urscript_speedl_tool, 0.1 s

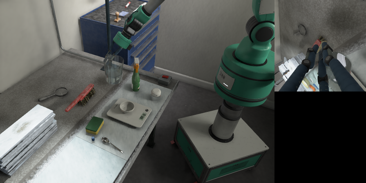R -165 768 1201, -57 78 -25, 41 53 74, 16. Camera 944, 2 64 77, 100 -3 0

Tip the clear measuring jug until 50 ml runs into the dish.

speedl(in_tool([-0.092, -0.152, 0.012, 0.25, -0.36, -0.57]), a=5)
rq_move(255)
